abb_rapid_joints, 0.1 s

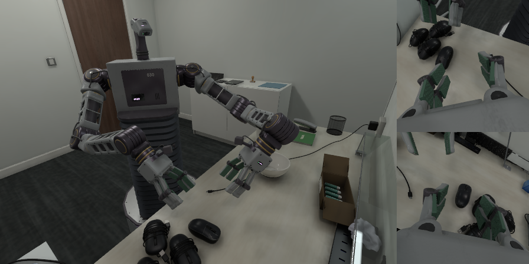R joints 50 4 -47 78 -133 61 -12, 695 161 120, 41 64 -65, 85 -52 3, 70. L joints 51 43 -31 68 -87 95 -77, 670 321 121, 2 -65 -76, -100 -1 -2, 74. Torso joints 246. Camera 1167 181 544, -90 8 -42, 11 99 -4
T_ROB_R: MoveAbsJ [49.8,4.5,-47.2,78.4,-133.2,61.1,-11.9], vmax, fine, tool0;
T_ROB_R: g_MoveTo 70.4;
T_ROB_L: MoveAbsJ [51.1,43.1,-31.4,68.5,-87.2,95.4,-77.0], vmax, fine, tool0;
T_ROB_L: g_MoveTo 73.6;
Set_torso [246.0];

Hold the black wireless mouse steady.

T_ROB_R: MoveAbsJ [51.3,0.2,-47.9,69.6,-134.1,56.9,-12.4], vmax, fine, tool0;
T_ROB_L: MoveAbsJ [56.2,37.0,-35.6,58.0,-89.9,97.7,-85.3], vmax, fine, tool0;
